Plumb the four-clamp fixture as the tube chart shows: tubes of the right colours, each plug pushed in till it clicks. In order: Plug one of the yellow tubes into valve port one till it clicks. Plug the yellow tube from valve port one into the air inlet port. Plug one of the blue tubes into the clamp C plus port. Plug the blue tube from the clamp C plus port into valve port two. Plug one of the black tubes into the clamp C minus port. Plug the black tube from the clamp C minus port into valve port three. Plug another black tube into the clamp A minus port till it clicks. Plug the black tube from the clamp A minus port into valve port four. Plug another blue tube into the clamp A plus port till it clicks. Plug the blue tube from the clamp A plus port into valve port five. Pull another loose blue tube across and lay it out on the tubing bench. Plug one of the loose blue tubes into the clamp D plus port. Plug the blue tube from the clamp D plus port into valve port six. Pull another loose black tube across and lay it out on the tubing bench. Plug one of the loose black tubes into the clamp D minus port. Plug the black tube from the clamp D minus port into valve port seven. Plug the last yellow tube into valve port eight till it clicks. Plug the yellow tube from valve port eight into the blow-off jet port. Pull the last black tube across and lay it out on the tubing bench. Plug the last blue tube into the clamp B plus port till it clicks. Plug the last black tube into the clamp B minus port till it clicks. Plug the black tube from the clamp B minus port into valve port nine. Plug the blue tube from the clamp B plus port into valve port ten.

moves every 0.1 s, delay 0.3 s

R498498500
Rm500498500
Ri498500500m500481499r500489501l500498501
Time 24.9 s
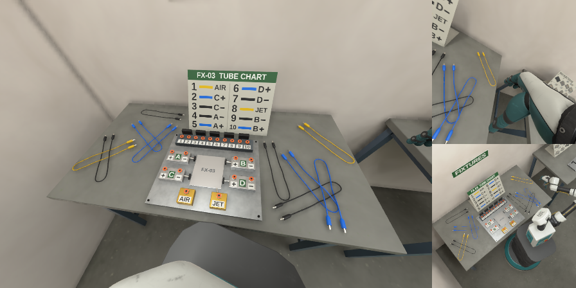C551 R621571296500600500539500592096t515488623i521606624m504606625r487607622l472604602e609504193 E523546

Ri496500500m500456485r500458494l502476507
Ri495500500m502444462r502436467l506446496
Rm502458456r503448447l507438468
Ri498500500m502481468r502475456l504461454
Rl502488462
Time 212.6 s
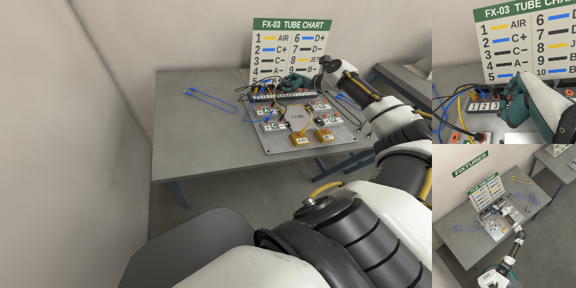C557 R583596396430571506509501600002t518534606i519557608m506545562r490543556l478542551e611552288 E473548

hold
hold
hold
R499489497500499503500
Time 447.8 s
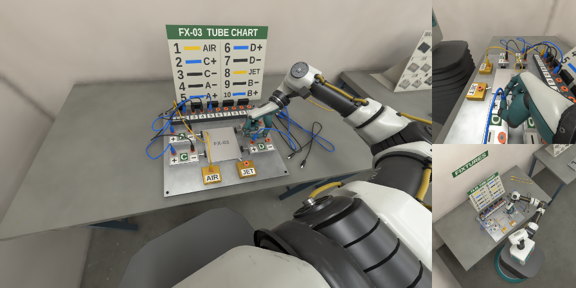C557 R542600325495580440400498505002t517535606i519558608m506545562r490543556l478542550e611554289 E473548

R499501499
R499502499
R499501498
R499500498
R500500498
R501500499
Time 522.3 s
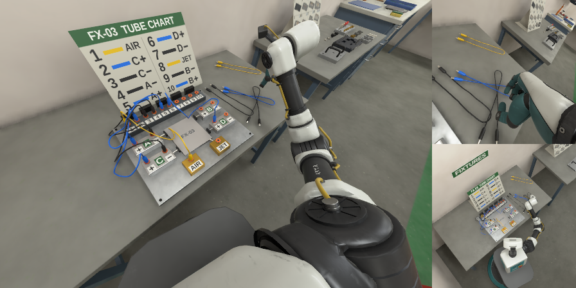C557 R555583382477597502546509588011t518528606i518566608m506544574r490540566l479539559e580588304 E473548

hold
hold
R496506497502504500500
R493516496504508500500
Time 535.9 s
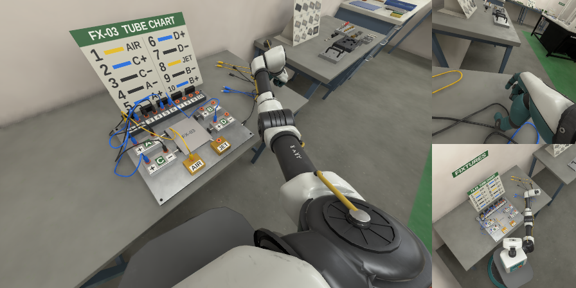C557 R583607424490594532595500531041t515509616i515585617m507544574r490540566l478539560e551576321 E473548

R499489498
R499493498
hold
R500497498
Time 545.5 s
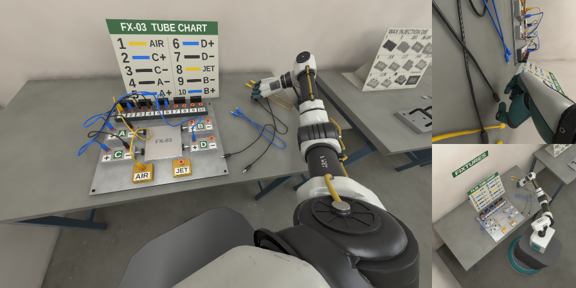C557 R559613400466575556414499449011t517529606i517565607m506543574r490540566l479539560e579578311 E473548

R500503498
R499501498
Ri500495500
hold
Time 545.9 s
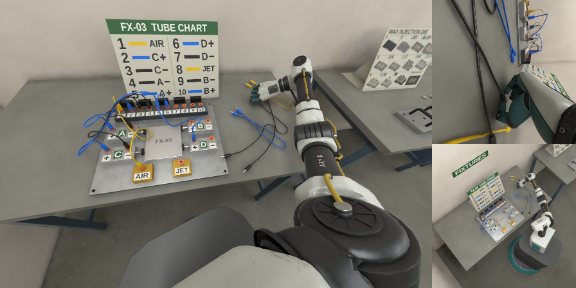C557 R559617400466576556414499448010t517529606i518565607m506543574r490540566l479539560e579578311 E473548

Rt500501500i500496500
R501500498t501500500i500500501
R501498498t501504498i501495498m500500499r500500499l500500499
R501495498t502509495i502490495m500500497r500500497l500500497
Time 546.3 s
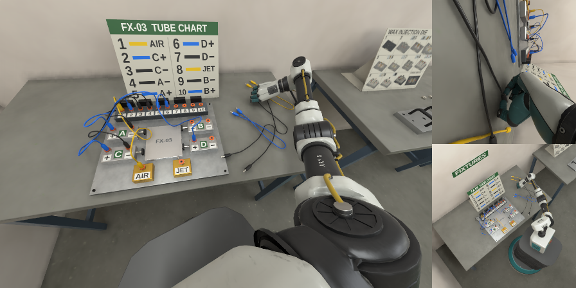C557 R559617401466575556414499448003t517534606i518560607m506543574r490540566l479539560e578578312 E473548

R500490498t502514492i503486491l501500497
R499485497t501509495i502491495m500500497r500500497
R499481497t500506497i501493497m500500497r500500497l501501497
R499482498m500500497
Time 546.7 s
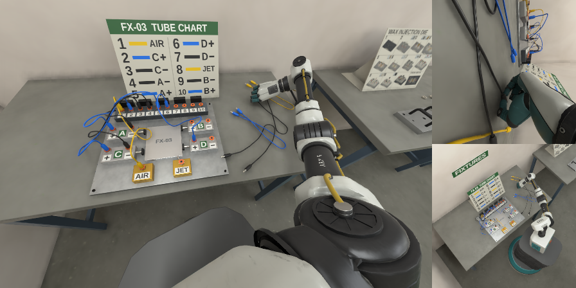C557 R559616400466576556414499448001t518534606i519558607m506543572r490540564l479539558e579578311 E473548

R499487498m500500497r500500497
Rm500500497r500500497l500500498
hold
Rm500500497r500501497l500500498
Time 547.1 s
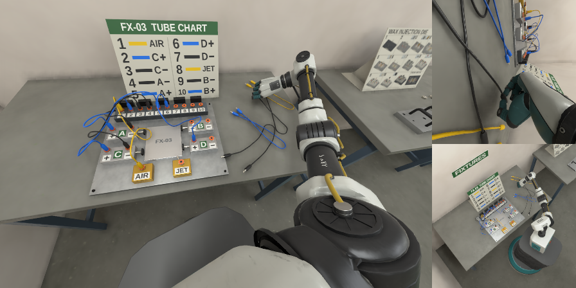C557 R559610400466576556414500448001t518534606i518558607m506543569r491540561l479540555e580577311 E473548

hold
R499491498501499500500
R498480496502497501500m500501498r499501499l500501499
R495464493504493502500
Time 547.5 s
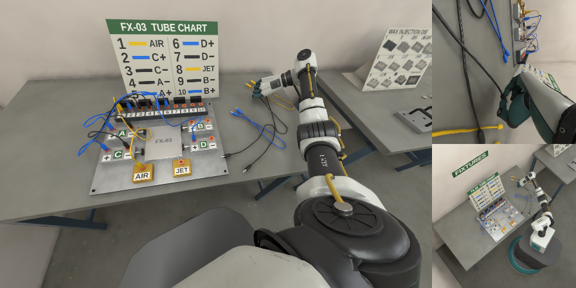C557 R559610400466576556414499448001t518534606i518558608m506543565r491541558l479540552e580577311 E473548

R492451489505489502500
R489442484506486502500m500501499r500502499l500501499
R486440480507485503500t500507497m500501500
R479446473507483503500t500509496i502491495
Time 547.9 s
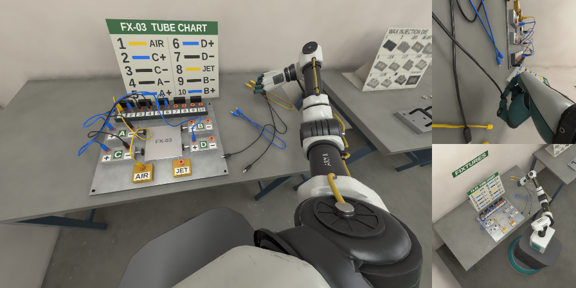C557 R557597398459572556419500441002t518534606i518558608m506544563r490542556l478541551e582573311 E473548

R472457465506481504500t500511495i502490494
R466471457504480504500t501512494i503488493
R462484452502479504500t501514493i502487492
R460493450500478503500t502515492i501486491
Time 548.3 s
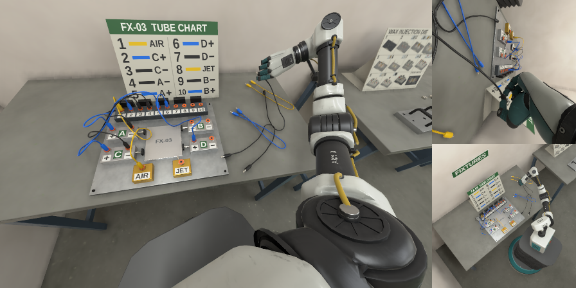C557 R548576388444565551435504424002t518534606i519558608m506545563r490543556l478542551e586569310 E473548

R459497449499478503500i495488492
R459499449496481502500i497486491
R460499450490486500500
R464499455484494495500
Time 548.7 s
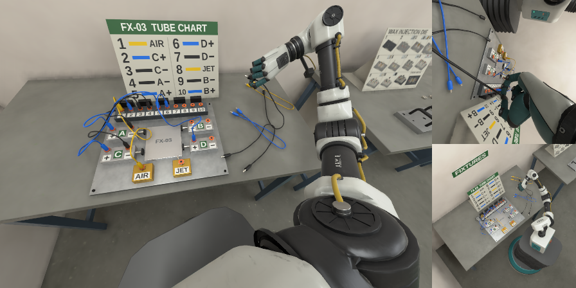C557 R534572371431562536457504410000t515536605i522557608m506545563r490543556l478542551e589571307 E473548

R470499463479502490500
R475499470477510487500t504513494i502486491
R481499477478515487500t504510495i502488492
R485500481479518488500t504509496i501489494
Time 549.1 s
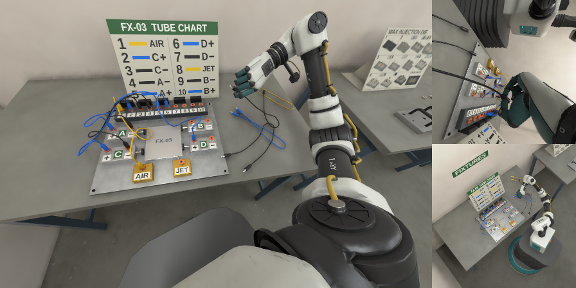C557 R519572352429569516470491405000t516536605i519558608m506545563r490543556l478542551e588575306 E473548

R487501483479520489500t503508496i501490494m500500499
R488501485479520490500t503506498i502493496
R489501487479521490500
R490502488479521490500
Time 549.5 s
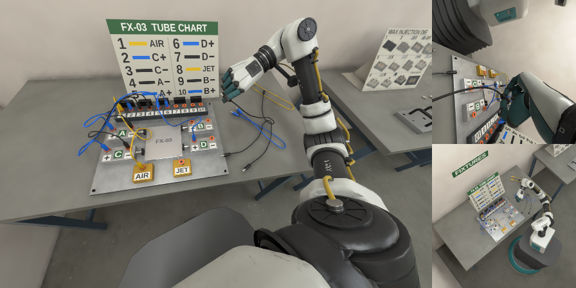C557 R512574342447585504444469424001t518535606i518557608m506545563r490543556l478542551e587579305 E473548

R491502488479521490500t501507497m500500501
R492503489479520491500
R492504490478520492500
R493505491478520492500
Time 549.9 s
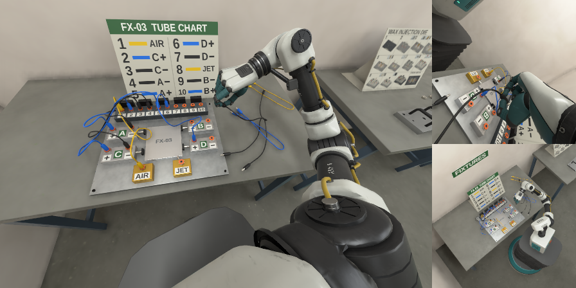C557 R509575337458590493423460451002t519535607i519557608m506545562r490543556l478542551e589580303 E473548

R494505492478520492500
R494506492478520492500
R494507493478520492500
R495507493477520493500
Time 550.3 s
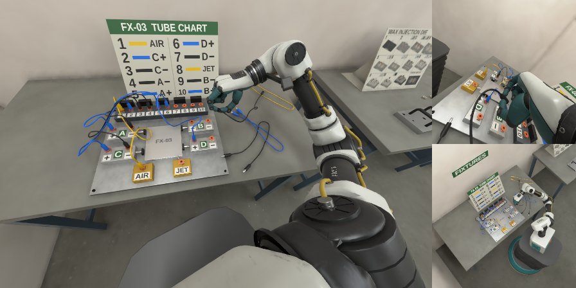C557 R506578333465590473408462492002t518535606i520557608m506545563r490543556l478542551e594579299 E473548

R496508494477519493500
R497509494477518493500
R497511495477519494500
R497517495478516495500
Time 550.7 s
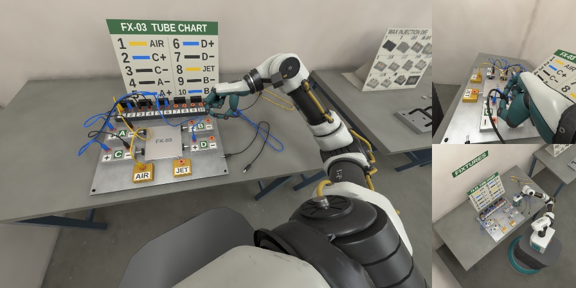C557 R504581329464582455407475528002t518535606i520557608m506545563r490543556l478542551e598578295 E473548

R497526495481512497500t500508496i500492496
R497531496486508498500
R499529498491505499500
R500521499495503500500
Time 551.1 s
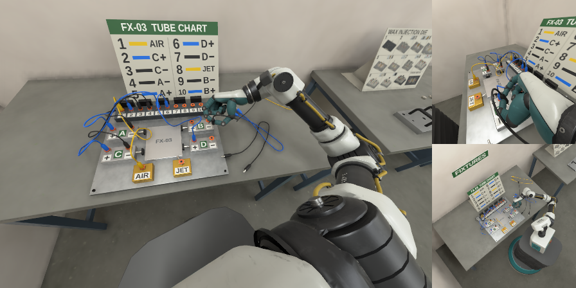C557 R503587328458570441415492551002t518535606i519557608m506545563r490543556l478542551e601577292 E473548

R500511499498502500500
R499503499499501500500
R499500499
hold
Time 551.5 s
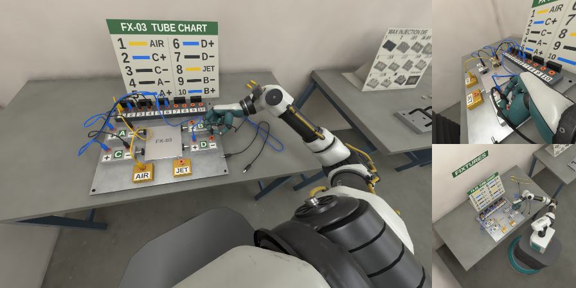C557 R503597327454562436418500558002t518535606i518557608m506545563r490543556l478542551e600584288 E473548

hold
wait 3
R499499500
hold
hold
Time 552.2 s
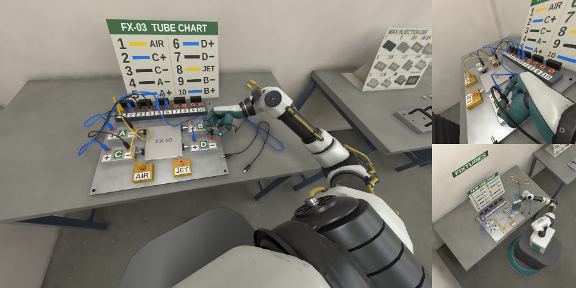C557 R503598327454562436419500558002t518535606i518557608m506545563r490543556l478542551e600585287 E473548

hold
R500499498498502502500
R500500499495503505500
R500500499494504506500
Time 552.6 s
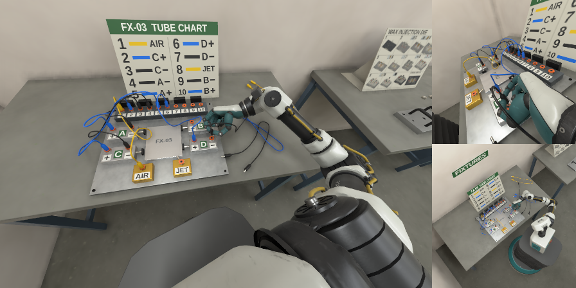C557 R502598327454562436419500558002t518535606i518557608m506545563r490543556l478542551e600585287 E473548

R500499500494504506500
R501500499494505506500
R501500500495504506500
R500502499497503504500
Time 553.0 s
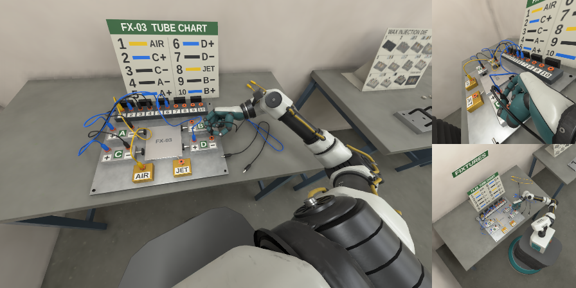C557 R502598327448554434421499562002t518535606i518557608m506545563r490543556l478542551e603582286 E473548

R499503499
hold
hold
hold
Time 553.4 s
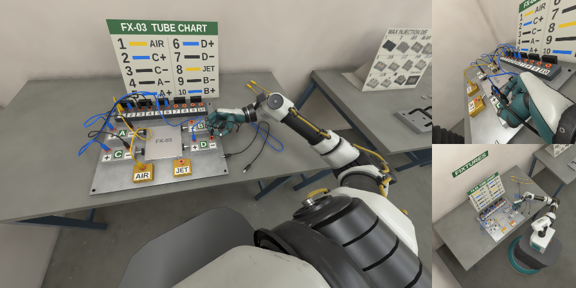C557 R503599327441546434425497566002t518535606i518557608m506545563r490543556l478542551e605580284 E473548

hold
R499499499500499500500
R499500500
R499501500
R500502499
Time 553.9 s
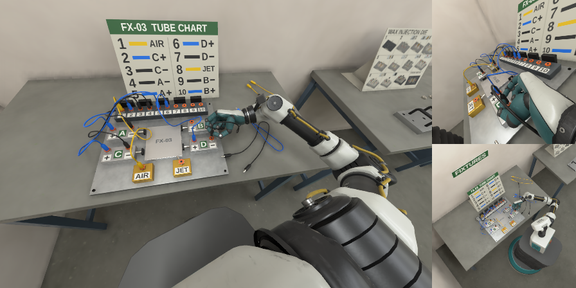C557 R502600327441546434424497565002t518535606i518557608m506545563r490543556l478542551e604581284 E473548

R499502499
hold
R499500499
R501500498
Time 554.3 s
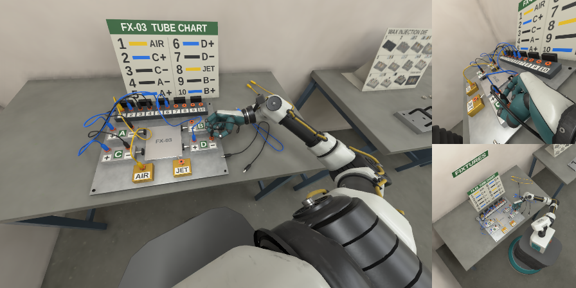C557 R502601327441546433424497565002t518535606i518557608m506545563r490543556l478542551e603583284 E473548

R500500499
hold
R499500499t501510495i502490495
R499501499t500512494i502489494
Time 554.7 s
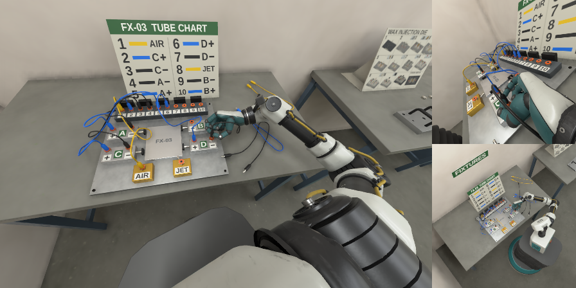C557 R503601327441546433424497565002t518535606i518558608m506545563r490543556l478542551e603583284 E473548

R499502499t501513493i503487493
R500503499t501515492i503486492
Rt501516490i503485490
hold
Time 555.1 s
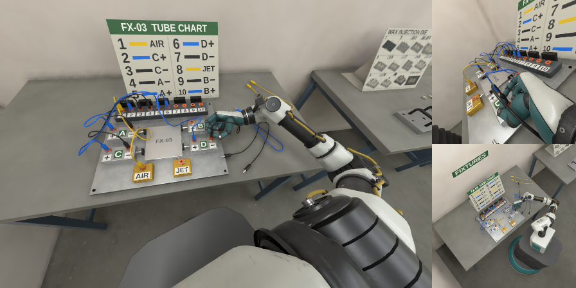C557 R502602328441546433424497565002t518535606i518557608m506545563r490543556l478542551e603584284 E473548

hold
Rt500516491
hold
R499500499t501521487i503480486
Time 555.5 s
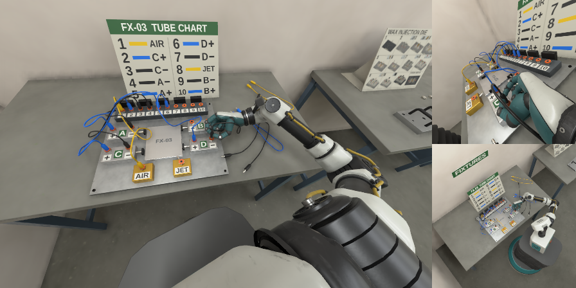C557 R503603328441546433424497565001t519535606i520557608m506545563r490543556l478542551e603585284 E473548

R499501499t501522486i503479485
R499503499
R500505499i504479485
R500506499
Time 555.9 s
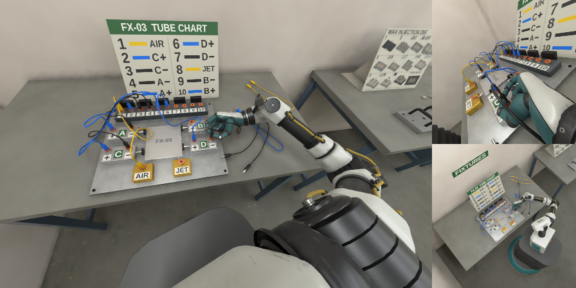C557 R503603328441546433424497565001t519535606i519557608m506545563r490543556l478542551e603585284 E473548

R500507500
R501507500
R501507500
R501507500
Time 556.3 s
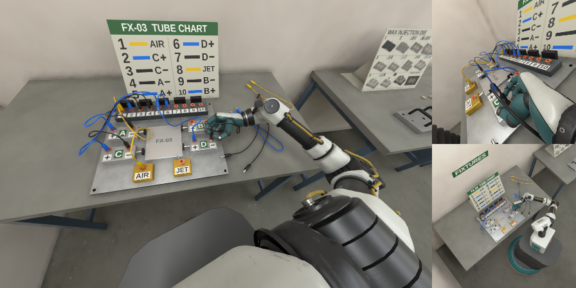C557 R502604328441546433424497565001t520535606i519557608m506545563r490543556l478542551e602586284 E473548

hold
hold
hold
R500500500t500512494i502488493
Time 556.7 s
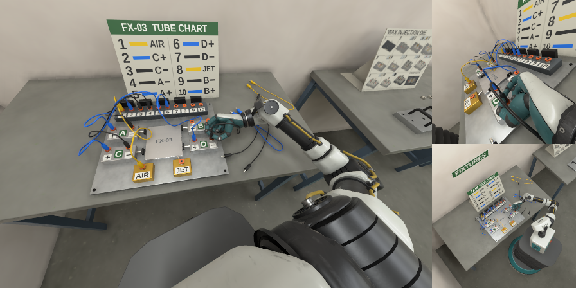C557 R503605328441546434424497565001t521536606i519557608m506545563r490543556l478542551e602587283 E473548

R499497499500500500500t501500500i500499500
R499496499t500498500i500502500
Rt500496500i500504500
Rt499493500i499508499m500499503r500499502l500499501
R500495499t498493500m500499506r500496504l501498505
R503486503t497497501i499504500r500499505l500499504
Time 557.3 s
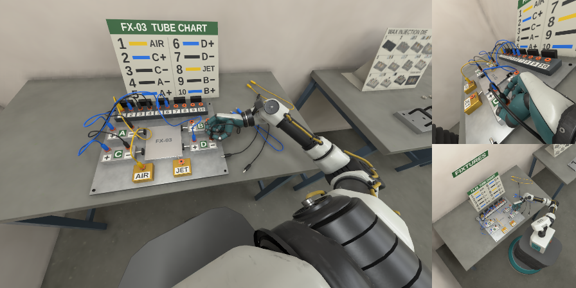C557 R502604327441546434424497565003t521534606i518558609m506545563r490543556l478542551e602586283 E473548

R507474508501500499500m500500506r500499503l501498504
R511461514506499495500m500500505r500501505l500499504
R515451519511497490500i500499500m500499505l501499504
R520452524517496486500l500500503
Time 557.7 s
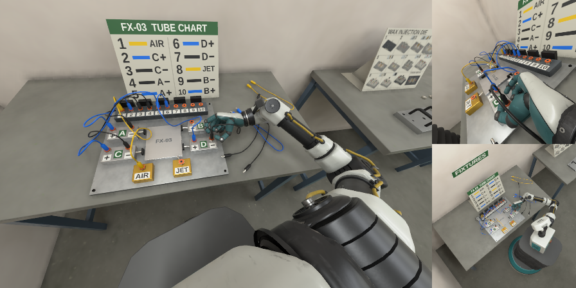C557 R503601328441546434424497565013t518527606i517566608m506544568r490541560l478540555e604581285 E473548

R524459530521496483500r500500502
R528471535523496482500l500500501
R531482539524496481500r500499501
R533491541525496482500r500499501
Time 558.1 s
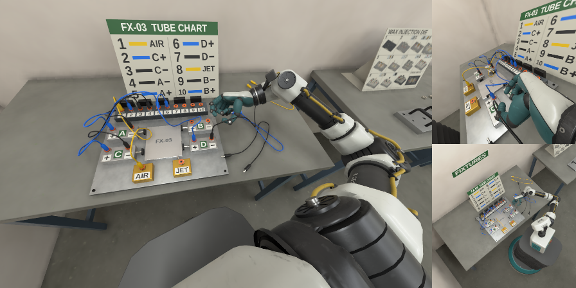C557 R511584338452566442421497561011t518528607i517565608m506543574r490541564l479539559e605569292 E473548

R534496543525495482500
R536498544525495482500
R535499545525495483500
R536499545526496483500
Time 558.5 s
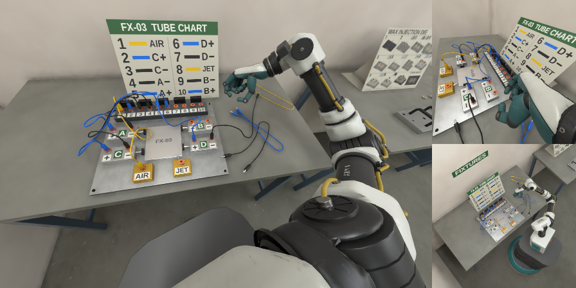C557 R525578355475591467417498556011t518528607i517565608m506543574r490540566l479539560e596573300 E473548

R536499544527496483500
R535500543527496483500
R533503541527495484500
R531510539528495485500
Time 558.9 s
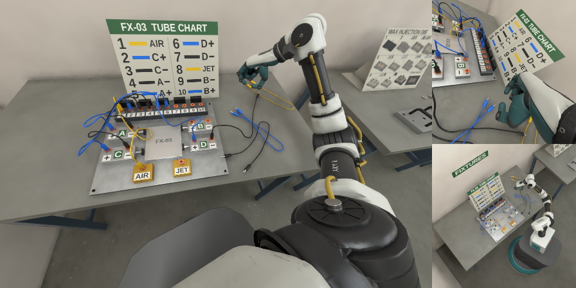C557 R539578373496600496414499551011t518528607i517565608m506543574r490540566l479539560e590576304 E473548

R530518537528496485500
R526531532528496486500
R521541526527496487500
R515546518525496488500
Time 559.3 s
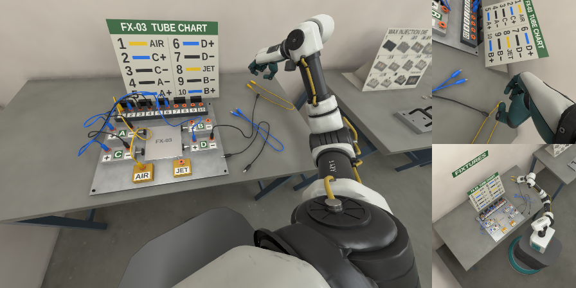C557 R556580393519591537411500545011t518528607i517565608m506543574r490540566l479539560e592578302 E473548

R510543512521497490500
R505536505513498494500
R502527501
R500516499502499499500
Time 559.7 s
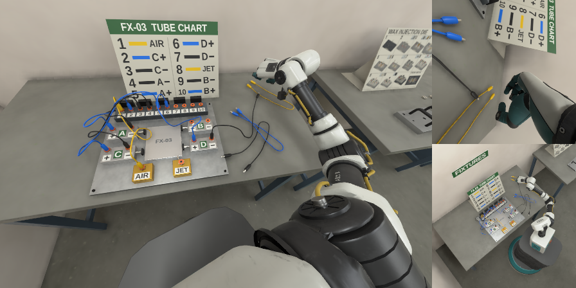C557 R564595405530568567409500541011t518528607i517565608m506543574r490540566l479539560e598584291 E473548

R500508499
hold
R499499499
hold
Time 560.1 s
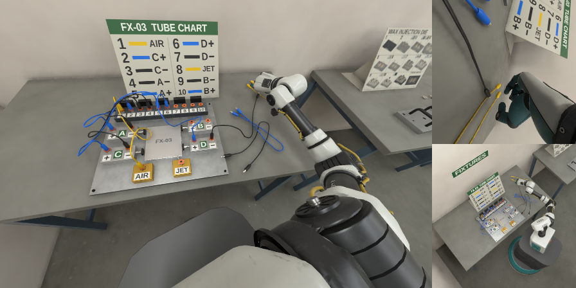C557 R566605406532562572408500540011t518528607i517565608m506543574r490540566l479539560e597588289 E473548

hold
hold
R499505499
R498512499500499500500
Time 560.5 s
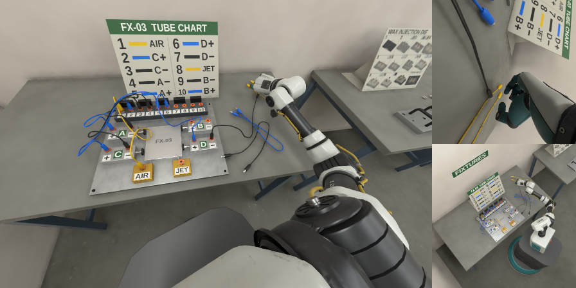C557 R565606407531561573408500539011t518528607i517565608m506543574r490540566l479539560e596589289 E473548

R497516499
R497515499500499500500
R498512499
R499510498
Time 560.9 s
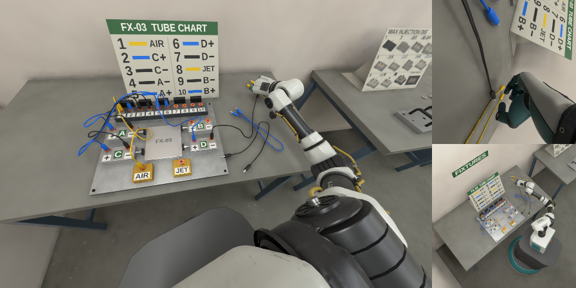C557 R565610407531561573408500539011t518528607i517565608m506543574r490540566l479539560e594591288 E473548

R500508498
R500506498t500505500i501495500
R500503499
R499501499i500495500
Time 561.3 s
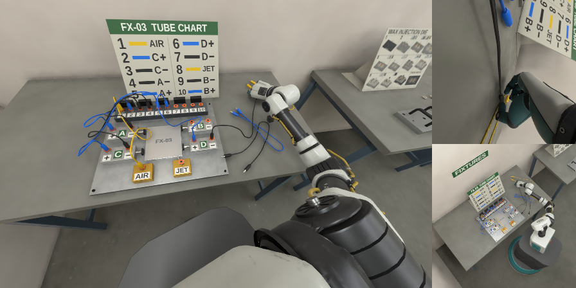C557 R565616407530561573408500538011t518528607i517565608m506543574r490540566l479539560e593594287 E473548

R500502499i500495500
Rt501502500i501495500
Ri501494500
R501501499t501503500i501494500
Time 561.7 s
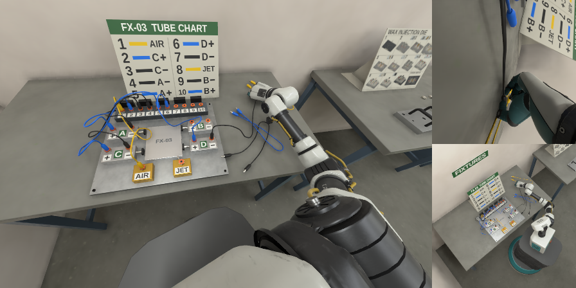C557 R564616407530561573408500538004t517533607i518561608m506543574r490540566l479539560e592595287 E473548

R501499499t501504497i501494497m500500499r500500499l500500499
R501496498t501510494i502490493m500500497r500500497l501500497
R501491498t502515491i503486490
R500485498t502513492i503488492m500500497r500500497
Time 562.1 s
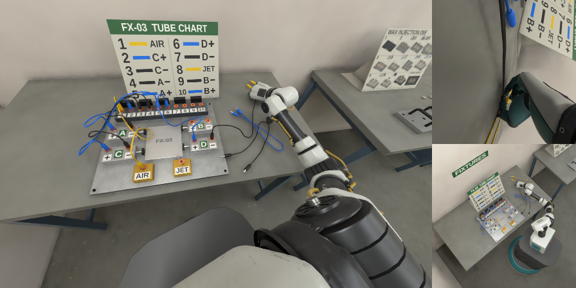C557 R564616407530561573408500538002t517534607i518558609m506543574r490540566l479539559e592595288 E473548

R499482499t501510495i502491495m500500497r500500497l501500497
R499482499t500508496i501493496m500500497
R499487499m500500497r500500497
Rm500500497r500500497l500500498
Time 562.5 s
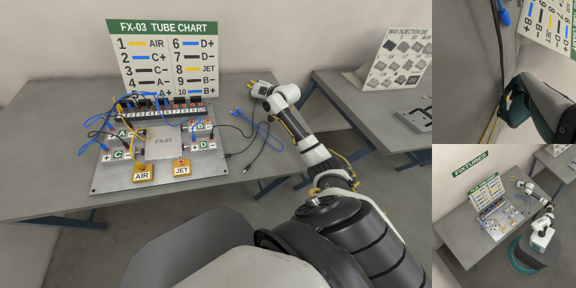C557 R565612407530561573408501538001t518534606i518557608m507543570r490540562l479539556e594592288 E473548

Rm500500497l500500498
hold
Rm500500497r499501498l500501499
R500492499
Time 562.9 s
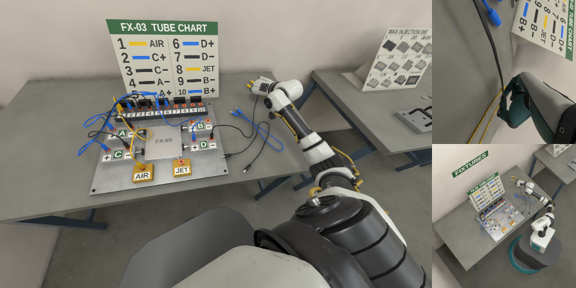C557 R564610407530561573408500538001t517534606i518557608m507543566r491540559l479539553e594591288 E473548

R501481499
R503465498m500502499r500501499l500501499
R505451497
R508444497500502500500
R510445497500506500500r500502499l500501499
